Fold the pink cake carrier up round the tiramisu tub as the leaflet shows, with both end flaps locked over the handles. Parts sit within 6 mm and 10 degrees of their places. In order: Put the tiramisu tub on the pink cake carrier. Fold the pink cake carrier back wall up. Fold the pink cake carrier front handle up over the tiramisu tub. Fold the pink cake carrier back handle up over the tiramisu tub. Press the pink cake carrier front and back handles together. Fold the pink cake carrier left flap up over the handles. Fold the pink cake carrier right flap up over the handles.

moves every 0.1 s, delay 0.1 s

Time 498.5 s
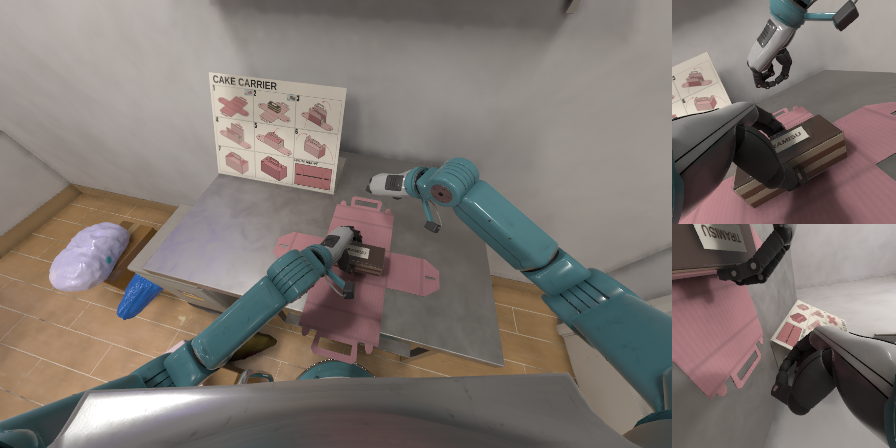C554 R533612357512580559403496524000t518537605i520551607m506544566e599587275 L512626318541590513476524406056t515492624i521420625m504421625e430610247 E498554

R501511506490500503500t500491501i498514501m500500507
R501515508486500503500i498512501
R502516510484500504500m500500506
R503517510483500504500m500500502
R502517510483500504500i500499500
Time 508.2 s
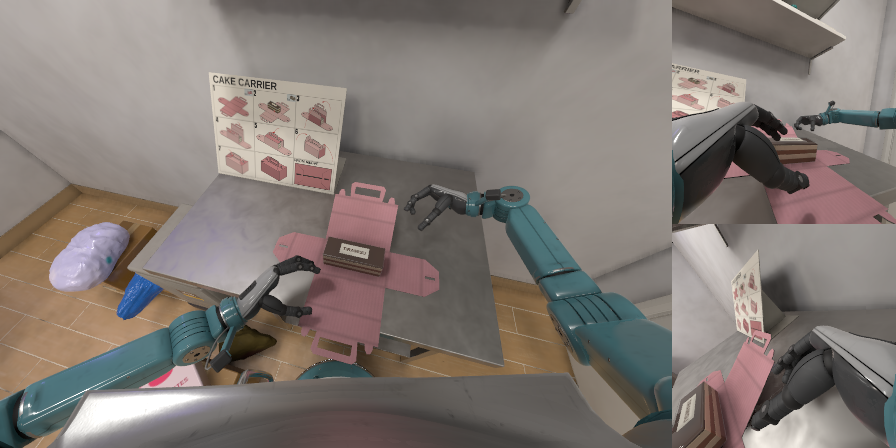C554 R552622348409530471474514596048t515488623i521554626m505547616e597593269 L485618287594534505486550415069t515495624i521412626m504412625e383585230 E498554

R490516508485507513500m500503505 L490528466502507482500
R483511508490504508500m500503504 L495531477501505488500
R478505507495502503500m500503504 L503529487500503493500
R475501506m500504504 L510524495
R476499505m500503504 L514515499500501500500
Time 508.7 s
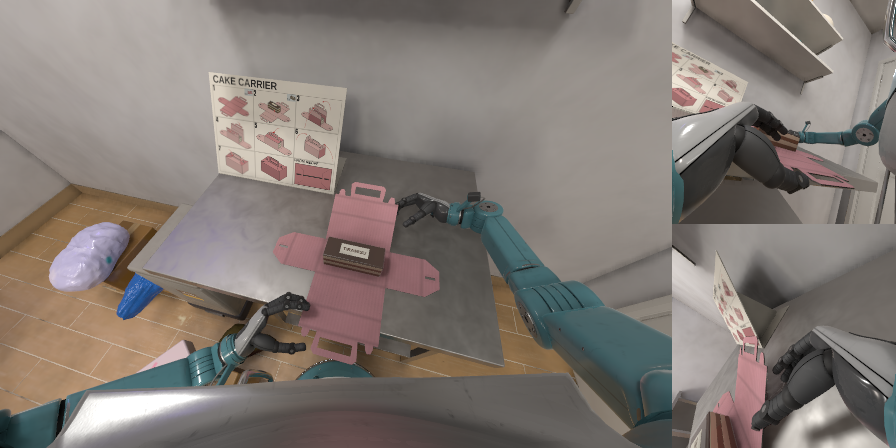C554 R542626352404512474478526594051t515488623i521554626m504552623e589594274 L484632276599514498491554416069t515495624i521412626m504412625e390593231 E498554

R479498505 L515507501
R484499503 L513501501
R489499502 L508498500
L503498500
R498500500 L501500500
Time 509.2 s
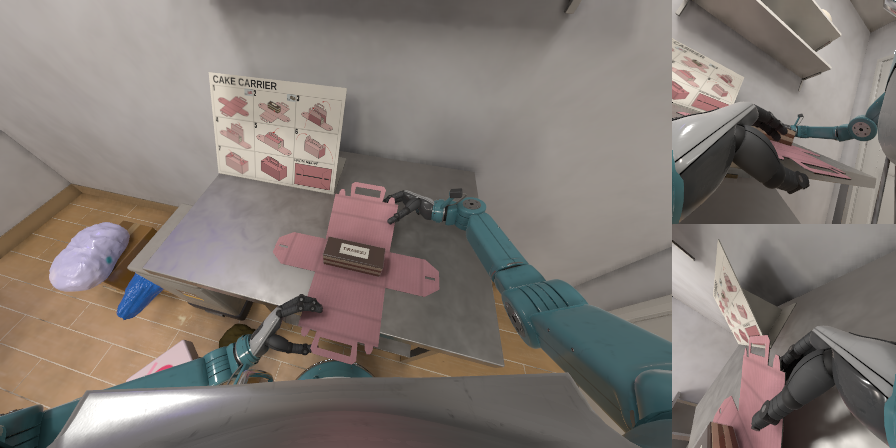C554 R535625354404513474478526594052t515488623i521554626m504554626e586595274 L489633276599514498490554416069t515495624i521412626m504412625e393596232 E498554

hold
R500500500
R500500500501500500500 L500500501499500500500
R500498499510500498500 L500497505490497501500
R499496497521500495500 L499493510480493502500
R499495496529500493500 L500491515471491503500
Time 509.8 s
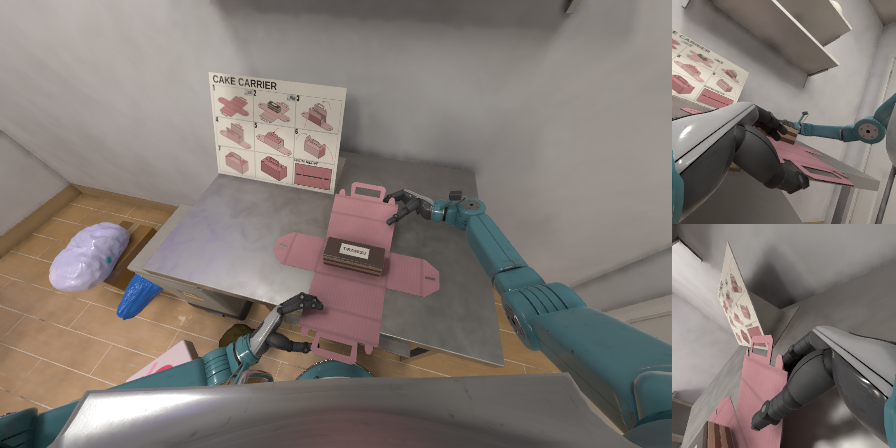C554 R534624353405523478479507598051t515488623i521554626m504554626e586597272 L489631280599516501495535407069t515495624i521412626m504412625e391594229 E498554

R499495496532500492500 L501491519465491505500
R499492496528500493500 L502489517468491506500
R499489495524500495500 L503486511474492505500t500499500
R499487493525500494500t499500500 L502487508475495506500e538515446
R498487490528500493500t497500500 L500490508472498507500t501498500e536516469
